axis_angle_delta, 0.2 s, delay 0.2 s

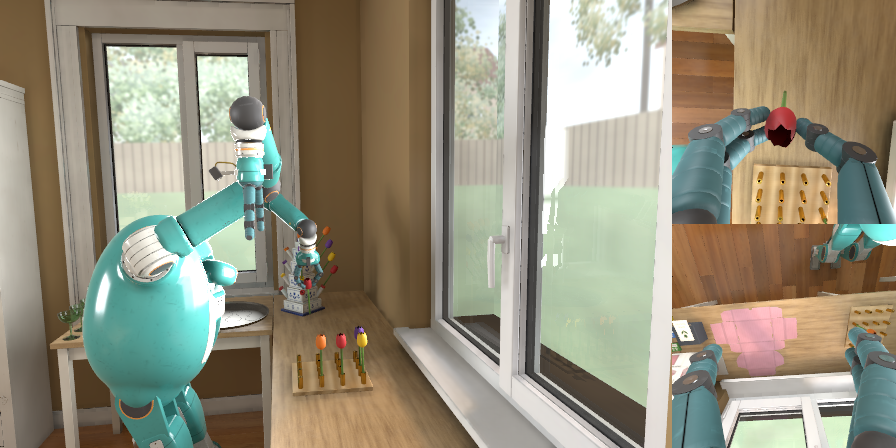R 287 -418 557, 0 0 -100, 0 100 0, 126, tips 0 -75 146, 12 74 147, -12 74 147. L 429 330 256, 1 33 -95, 100 2 2, 23, tips 0 19 145, 12 -22 146, -12 -19 146. Base. Camera 366 -1341 656, 10 99 -10, 99 -11 -2

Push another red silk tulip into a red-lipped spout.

right position: 0.0 0.0 -0.1; rotation: -0.66 0.70 0.26 0.1
left position: -0.6 12.3 1.3; rotation: 0.51 -0.32 0.80 13.1; gripper: 0.9; thumb: 0.0 -1.4 -0.6; index: 0.0 1.2 -0.4; middle: 0.0 1.1 -0.4
base: 0.0 0.0 0.0
